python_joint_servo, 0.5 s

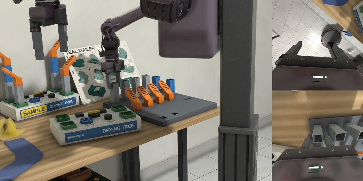R joints 83 49 -111 57 -65 10 -52, 543 -447 112, 0 0 -100, -46 -89 0, 43. L joints 14 136 -5 126 -70 42 126, 335 387 433, 0 0 -100, 0 -100 0, 110. Torso joints 826. Base. Camera -279 1340 616, 36 -90 -26, -93 -36 -4
right.servo_j([1.441, 0.862, -1.935, 0.989, -1.133, 0.176, -0.910])
right.gripper.move(0.043)
left.servo_j([0.250, 2.367, -0.092, 2.198, -1.214, 0.733, 2.194])
left.gripper.move(0.110)
torso.move(0.826)
base.move(0.000, 0.000, 0.000)

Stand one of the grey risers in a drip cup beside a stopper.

right.servo_j([1.403, 0.842, -1.936, 0.954, -1.098, 0.181, -0.914])
